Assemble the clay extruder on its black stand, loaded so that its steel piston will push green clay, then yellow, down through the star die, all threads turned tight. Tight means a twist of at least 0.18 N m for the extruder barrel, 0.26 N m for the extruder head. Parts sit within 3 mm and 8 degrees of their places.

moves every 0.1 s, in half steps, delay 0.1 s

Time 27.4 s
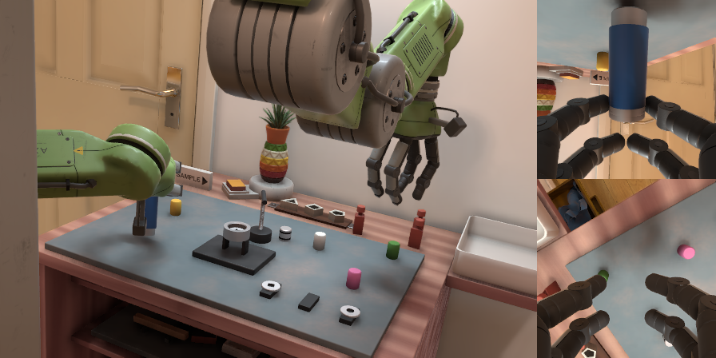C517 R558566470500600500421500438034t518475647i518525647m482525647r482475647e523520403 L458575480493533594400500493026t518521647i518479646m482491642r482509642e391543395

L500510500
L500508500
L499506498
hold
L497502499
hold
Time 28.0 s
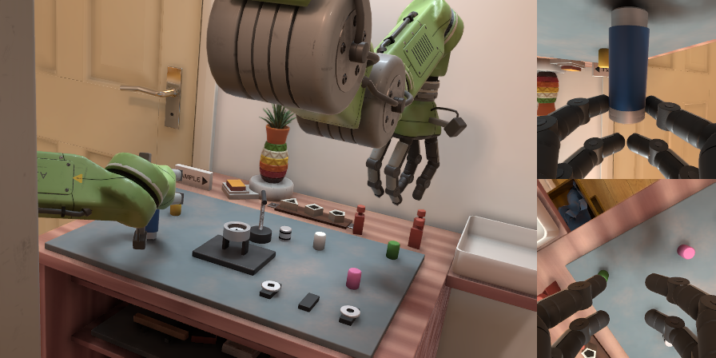C517 R558566470500600500421500438034t518475647i518525647m482525647r482475647e523520403 L459577480494529595400500493026t518521647i518479646m482491642r482509642e391543395

hold
L499502489
L501502481
L502502478
L499504482
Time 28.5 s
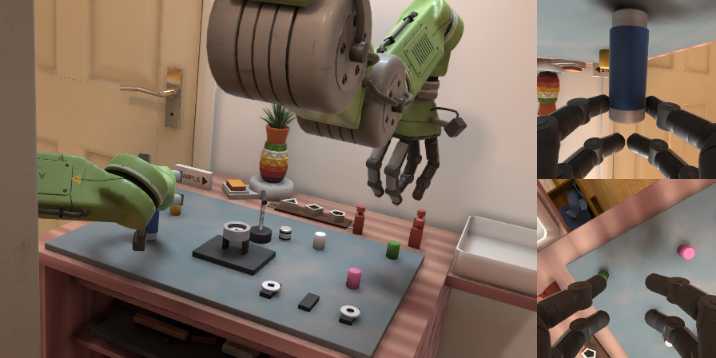C517 R558566470500600500421500438034t518475647i518525647m482525647r482475647e523520403 L459577478494529595400500493026t518521647i518479646m482491642r482509642e391543396

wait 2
L499502498
hold
L499500498
Lt500490496i500513496
hold
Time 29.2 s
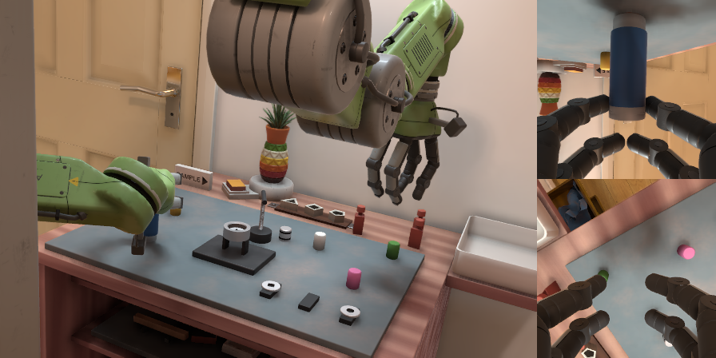C517 R558566470500600500421500438034t518475647i518525647m482525647r482475647e523520403 L459577476494529595400500493026t518521647i518479646m482491642r482509642e390543397

hold
L499498498
hold
hold
hold
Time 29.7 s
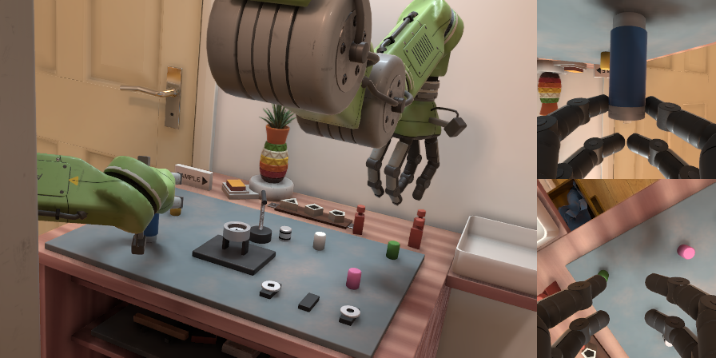C517 R558566470500600500421500438034t518475647i518525647m482525647r482475647e523520403 L459577476494529595400500493026t518521646i518479646m482491642r482509642e390543397

L499500498i499512496
Lt500496499i500506499
L499502498t500501500i500500501
Li500499500m500499500r500501500
Lt500502500i500499499m500498500r500502500
Lt500502500i500498499m500497500r500503500
Lt500503500i500497500m500496501r500504501
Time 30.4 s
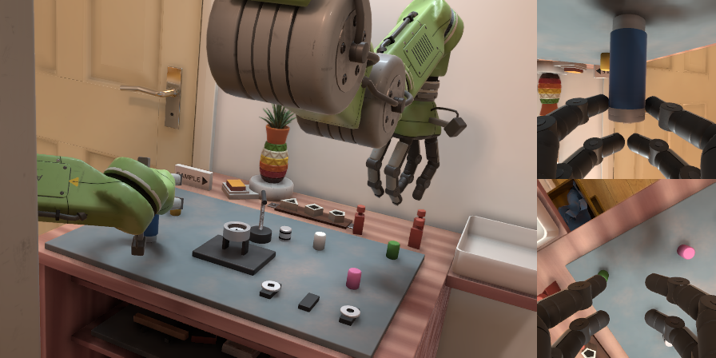C517 R558566470500600500421500438034t518475647i518525647m482525647r482475647e523520403 L459578476494529595400500493030t518523646i518477647m482490642r482510642e390543397

Lt500507500i500493500m500486502r500514502
Lt500505500i500495500m500485503r500515503
Lt500502500i500497500m500486503r500514503
hold
L499498498m500496501r500504501
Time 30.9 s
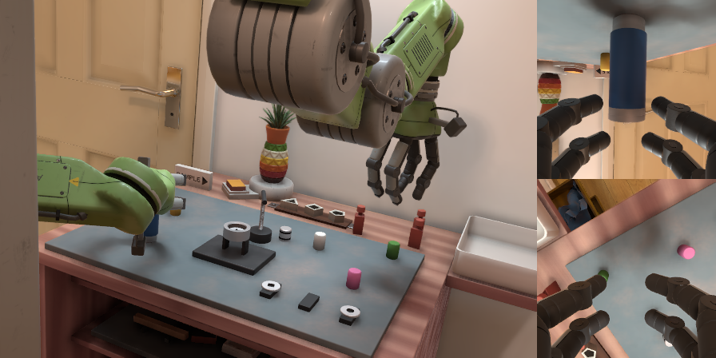C517 R558566470500600500421500438034t518475647i518525647m482525647r482475647e523520403 L459578476494529595400500493042t518529646i518471647m482474646r482526646e390543397

L499496498
L499486498491496496500m500498500r500502500
L500472500479490491500
L501466502470486487500
L499468503467484486500
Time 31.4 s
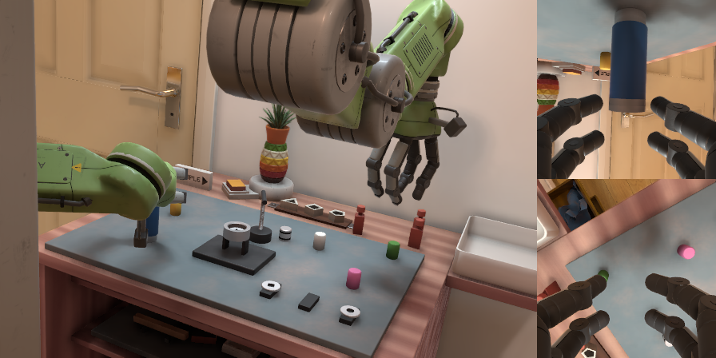C517 R558566470500600500421500438034t518475647i518525647m482525647r482475647e523520403 L459574476491539592401503489041t518529646i518471647m482471646r482529646e392543396

L499476503467482486500
L501484502467482486500
L499490503467482486500
L500494504469482485500
L499498503469484485500
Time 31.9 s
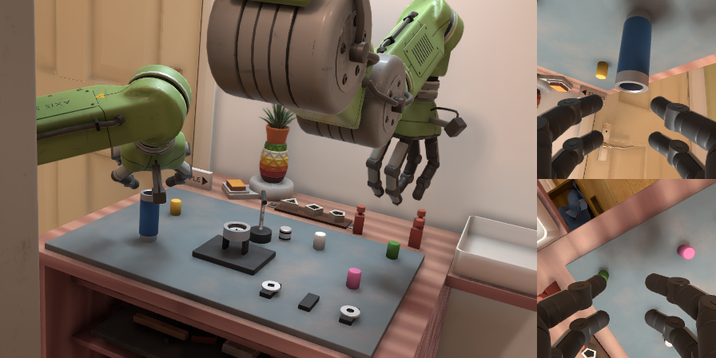C517 R558566470500600500421500438034t518475647i518525647m482525647r482475647e523520403 L459571477485565574405510472041t518529646i518471647m482471646r482529646e401542397

L498500501467484486500
L498500501467484486500
L499500503466482484500
L499502503466482484500
L498502501467484486500
